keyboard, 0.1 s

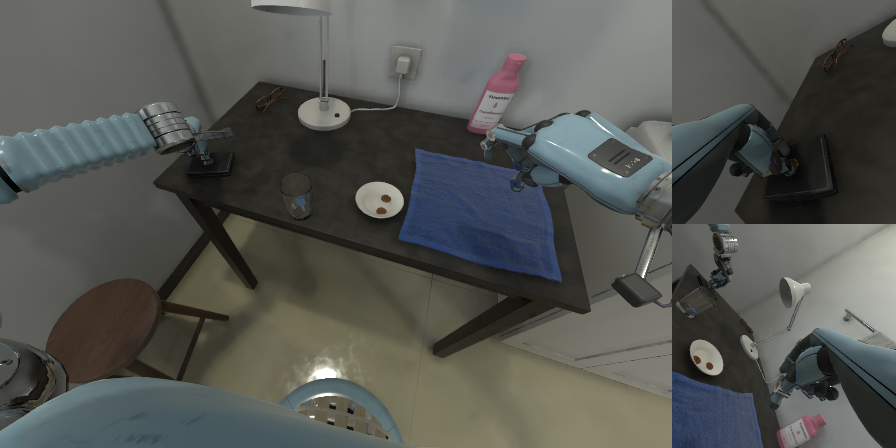R 260 271 297, 9 87 49, -59 -35 73, 20, tips 17 58 127, 17 120 127, 6 69 82, -9 63 71, -21 61 63. L -339 443 534, 0 100 1, 42 0 -91, 0, tips 15 -70 126, 16 -105 127, 7 -69 81, -9 -63 71, -21 -61 63. Camera 477, 0 82 58, 100 0 0

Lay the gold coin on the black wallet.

R> x1 L> r2 thumb 0 -1 1
